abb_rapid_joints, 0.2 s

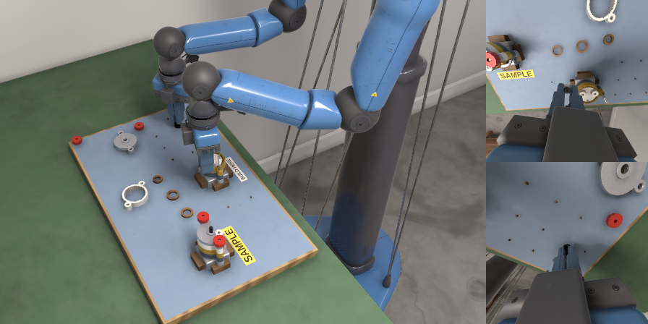R joints 1 -11 108 0 -98 -43, 370 -223 54, 0 0 -100, 67 -74 0, 6. L joints -28 5 106 0 -110 13, 414 42 129, 0 0 -100, -26 -97 -1, 14. Torso joints 832. Base. Camera 779 864 1004, -35 -63 -70, -87 49 0
T_ROB_R: MoveAbsJ [1.4,-10.5,108.1,0.0,-97.5,-43.3], vmax, fine, tool0;
T_ROB_R: g_MoveTo 6.3;
T_ROB_L: MoveAbsJ [-27.7,4.5,105.7,-0.3,-110.2,12.5], vmax, fine, tool0;
T_ROB_L: g_MoveTo 13.7;
Set_torso [831.9];
Set_base [0.0,0.0,0.0];

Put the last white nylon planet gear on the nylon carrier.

T_ROB_R: g_MoveTo 0.0;
T_ROB_L: MoveAbsJ [-33.7,2.9,110.2,-0.1,-113.0,22.1], vmax, fine, tool0;
T_ROB_L: g_MoveTo 0.2;
Set_base [0.0,0.1,0.0];
